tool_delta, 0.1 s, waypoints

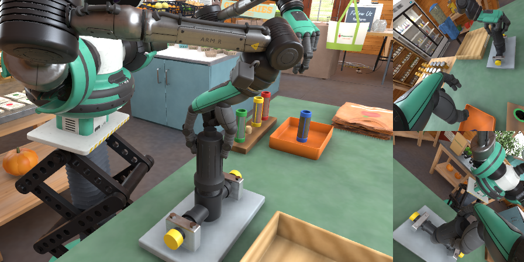R 25 263 494, 1 100 1, -88 0 47, 40, tips 14 19 124, 24 73 125, 7 73 125, -10 43 56, -22 42 51. L 249 172 789, 0 100 0, -24 1 97, 56, tips 15 -11 124, 23 -82 126, 6 -82 126, -10 -40 66, -21 -39 59. Base. Camera 441, 0 42 91, 100 0 0

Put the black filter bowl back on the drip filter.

R500501506500500501485t504537488i498480495m499483494r500499500l500500500 L499501500500500502501t500500500i500500500m500500500r500500500l500500500 B500500500
